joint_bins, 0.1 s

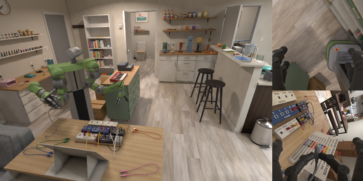R joints 39 5 86 60 115 -144 46, 539 -314 1169, 69 46 -55, 62 0 78, 126, tips 18 -83 143, 18 82 143, -18 8 145, -18 -14 146. L joints 34 -40 95 63 73 -162 129, 363 385 854, 0 0 -100, 0 -100 0, 126, tips 18 74 147, 18 -74 147, -18 -74 147, -18 74 147. Torso joints 606. Base. Camera 1777 -420 1775, -73 53 -43, 60 80 -4

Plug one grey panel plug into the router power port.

108 126 121 139 104 125 119 255 128 128 128 128 128 128 128 128 128 128 128 128 128 128 128 128 128 128 128 255 128 128 128 128 128 128 128 128 128 128 128 128 128 128 128 128
